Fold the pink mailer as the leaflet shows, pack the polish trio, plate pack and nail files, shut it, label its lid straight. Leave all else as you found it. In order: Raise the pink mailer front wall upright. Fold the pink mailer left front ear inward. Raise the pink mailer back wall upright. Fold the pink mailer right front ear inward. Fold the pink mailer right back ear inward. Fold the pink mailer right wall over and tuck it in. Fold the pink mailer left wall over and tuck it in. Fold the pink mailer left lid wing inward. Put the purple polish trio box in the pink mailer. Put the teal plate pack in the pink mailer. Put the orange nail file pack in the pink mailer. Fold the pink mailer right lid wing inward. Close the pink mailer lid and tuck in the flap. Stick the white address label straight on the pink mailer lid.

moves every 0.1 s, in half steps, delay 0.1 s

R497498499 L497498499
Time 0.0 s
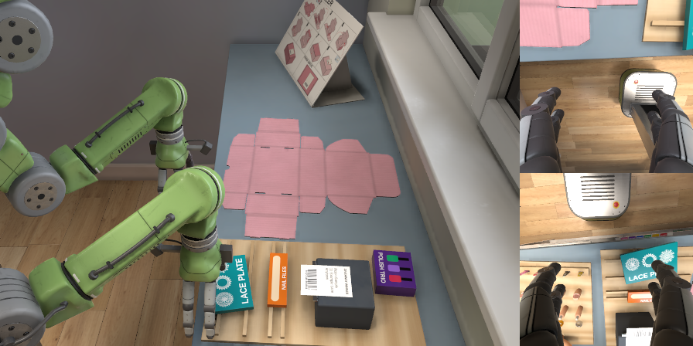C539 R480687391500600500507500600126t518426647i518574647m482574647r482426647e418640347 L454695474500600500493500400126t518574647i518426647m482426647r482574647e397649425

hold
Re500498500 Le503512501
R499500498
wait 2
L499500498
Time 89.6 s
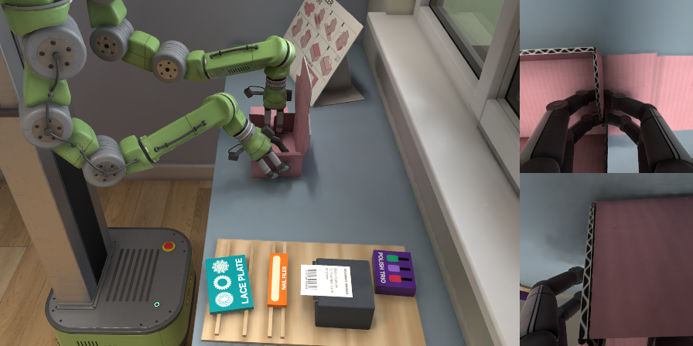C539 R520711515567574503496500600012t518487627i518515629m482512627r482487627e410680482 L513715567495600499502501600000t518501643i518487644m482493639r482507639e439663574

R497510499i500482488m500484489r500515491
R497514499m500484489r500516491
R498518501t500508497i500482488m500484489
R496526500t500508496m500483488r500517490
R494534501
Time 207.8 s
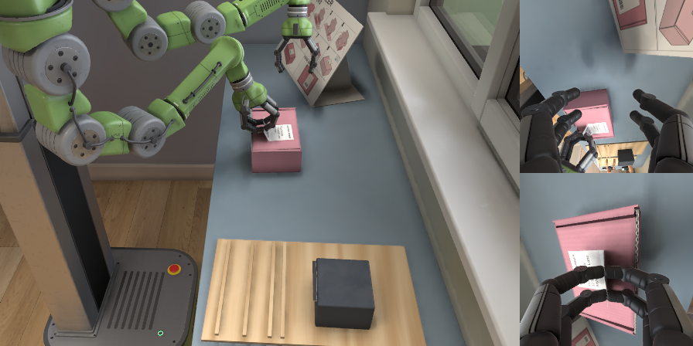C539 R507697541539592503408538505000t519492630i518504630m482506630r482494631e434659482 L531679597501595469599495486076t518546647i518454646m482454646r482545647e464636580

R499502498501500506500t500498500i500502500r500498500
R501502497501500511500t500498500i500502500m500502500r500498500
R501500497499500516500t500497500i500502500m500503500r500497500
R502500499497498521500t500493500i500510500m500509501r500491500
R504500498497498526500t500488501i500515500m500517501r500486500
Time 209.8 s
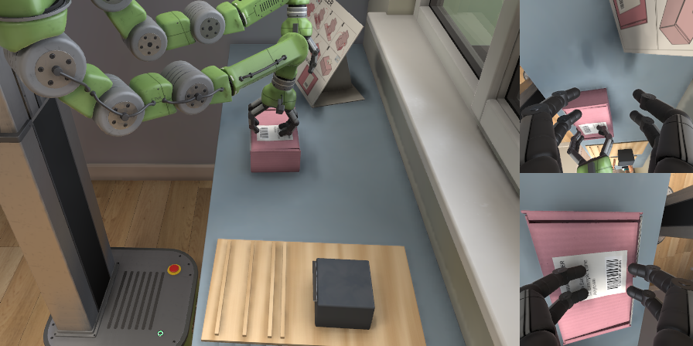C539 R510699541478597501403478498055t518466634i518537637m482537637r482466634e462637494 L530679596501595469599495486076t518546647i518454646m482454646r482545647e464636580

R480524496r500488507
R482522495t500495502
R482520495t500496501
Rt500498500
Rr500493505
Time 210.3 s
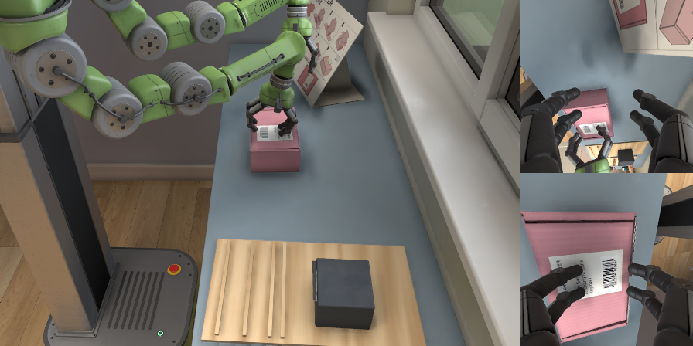C539 R508697541478597501403478498060t518461636i518537637m482537637r482460637e461638493 L531679597501595469599495486076t518546647i518454646m482454646r482545647e464636580

Rt500501500
Rr500494505
Rt500502501r500495505
Rt500502501
Rr500496505
Rt500501501r500496505
R485522496r500497505
R481512498
R478502500
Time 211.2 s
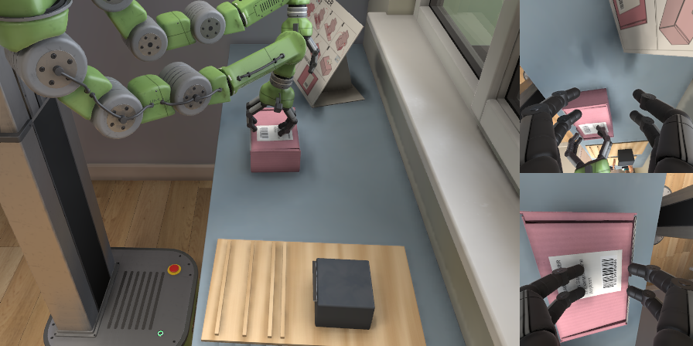C539 R508697541477597501403477498058t518463637i518537637m482537637r482460638e461638493 L531679597501595469599495486076t518546647i518454646m482454646r482545647e464636580

R480498501495500504500r500500503
R488498499497500499500r500502502
R499496498499498489500r500504500
R512492497500498478500r500504499
R527500496499500467500r500503497
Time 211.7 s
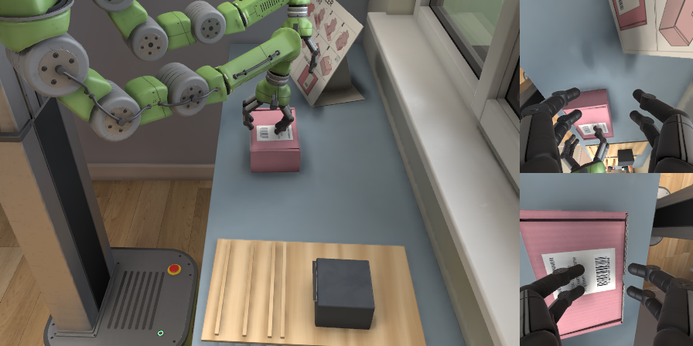C539 R506696542480598500402480498058t518463637i518537637m482537637r482459641e458638493 L531679597501595469599495486076t518546647i518454646m482454646r482545647e464636580

R535514499501500462500r500502497
R526528498500500473500r500501497
R511532499
R502522499
hold
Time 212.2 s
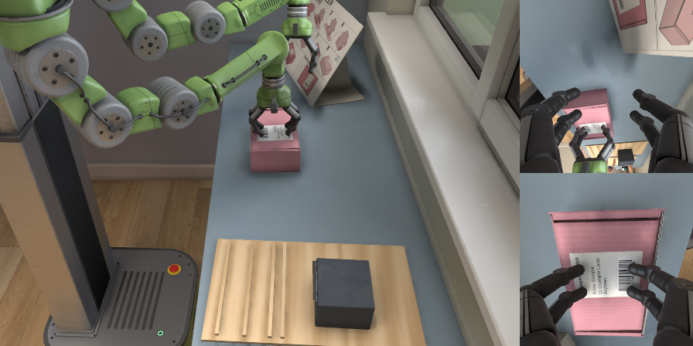C539 R514700542504600500400504498057t518464637i518537637m482537637r482464637e453646491 L531679597501595469599495486076t518546647i518454646m482454646r482545647e464636580

R496516497
Rt500499501
Ri500499501m500499501
hold
R496510497r500498501
R496482495
R495452489i500499501m500499501
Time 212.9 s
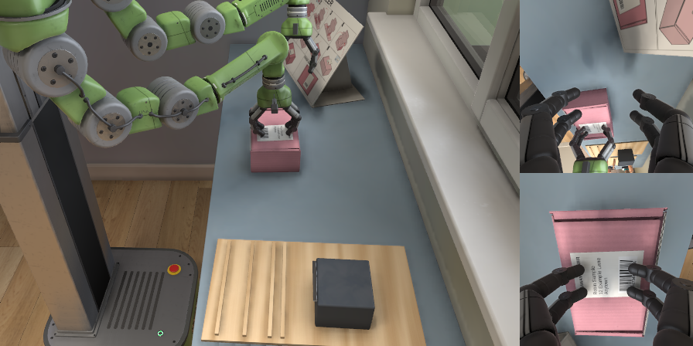C539 R514700542504600500400504497058t518463637i518537637m482537637r482464637e454646491 L531679597501595469599495486076t518546647i518454646m482454646r482545647e464636580

R491432464
R483438433r500501500
R477450407
R474462392
R477470389
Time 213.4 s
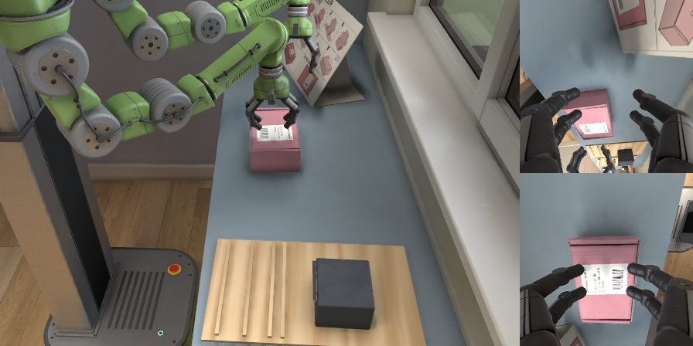C539 R511686529504600500400504497058t518463638i518536638m482536638r482463638e449644483 L531679597501595469599495486076t518546647i518454646m482454646r482545647e464635580

R479474397
R484484436
R493494477
hold
hold
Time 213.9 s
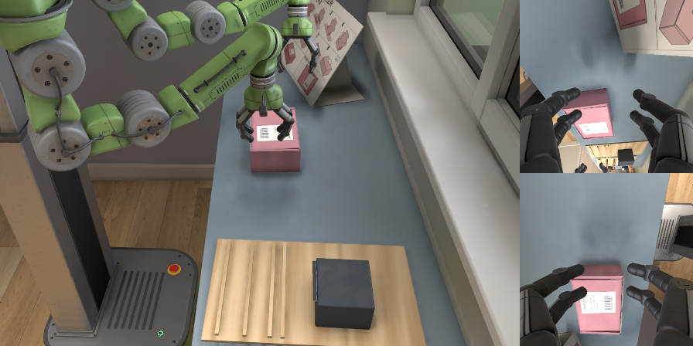C539 R507680509504600500400504497057t518463638i518536638m482536638r482463638e441643472 L531679597501595469599495486076t518546647i518454646m482454646r482545647e464636580

hold
hold
hold
hold
hold
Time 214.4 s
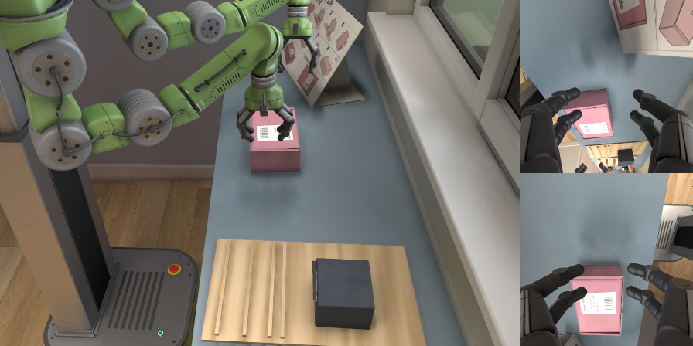C539 R507680509503600500400503497057t518463638i518536638m482536638r482463638e442643472 L531679597501595469599495486076t518546647i518454646m482454646r482545647e464636580

hold
hold
hold
hold
hold
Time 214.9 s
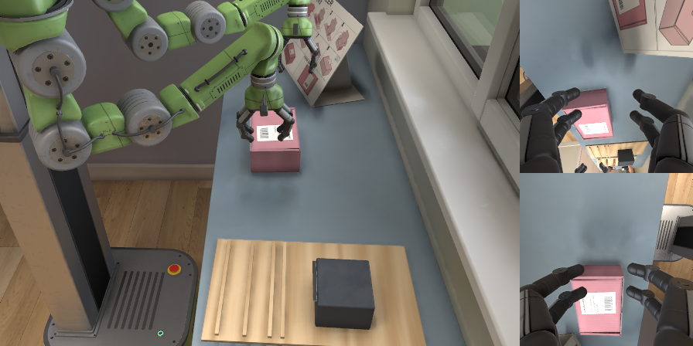C539 R507681509503600500400503497057t518463638i518536638m482536638r482463638e442643472 L531679597501595469599495486076t518546647i518454646m482454646r482545647e464636580

hold
hold
hold
hold
hold
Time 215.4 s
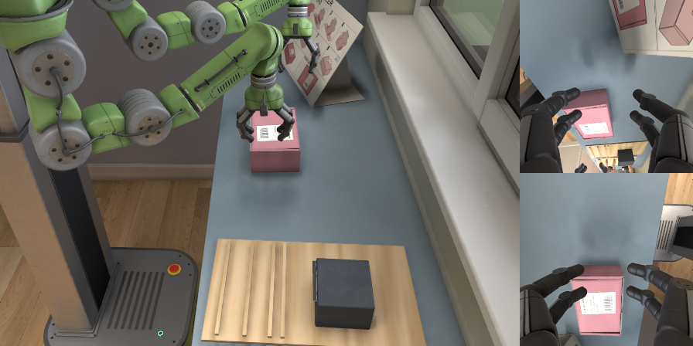C539 R507680509503600500400503497057t518463638i518536638m482536638r482463638e442643472 L531679597501595469599495486076t518546647i518454646m482454646r482545647e464636580

done
